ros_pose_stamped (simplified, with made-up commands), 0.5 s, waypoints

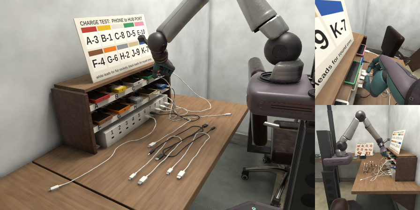R 558 -38 192, 42 -12 -90, -27 -96 0, 2, tips 17 34 106, 19 57 109, 7 45 64, -10 42 56, -22 42 51. Base. Camera 111 922 479, 40 -84 -37, -91 -41 -5
pose: {position: {x: 0.5581, y: -0.0381, z: 0.1921}, orientation: {x: 0.966, y: -0.132, z: 0.221, w: 0.031}}
gripper: {position: 0.0018}
thumb: {thumb_x: 0.0173, thumb_y: 0.0342, thumb_z: 0.1061}
index: {index_x: 0.0188, index_y: 0.0572, index_z: 0.1086}
middle: {middle_x: 0.0066, middle_y: 0.0449, middle_z: 0.0642}
ring: {ring_x: -0.0097, ring_y: 0.0423, ring_z: 0.0565}
little: {little_x: -0.0220, little_y: 0.0416, little_z: 0.0513}
base: {forward: 0.0000, left: 0.0000, turn_left: 0.000}

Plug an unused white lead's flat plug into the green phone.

pose: {position: {x: 0.5654, y: -0.0405, z: 0.1924}, orientation: {x: 0.970, y: -0.096, z: 0.222, w: 0.022}}
gripper: {position: 0.0000}
thumb: {thumb_x: 0.0178, thumb_y: 0.0383, thumb_z: 0.1041}
index: {index_x: 0.0194, index_y: 0.0534, index_z: 0.1064}
middle: {middle_x: 0.0066, middle_y: 0.0449, middle_z: 0.0643}
ring: {ring_x: -0.0098, ring_y: 0.0422, ring_z: 0.0563}
little: {little_x: -0.0214, little_y: 0.0414, little_z: 0.0521}
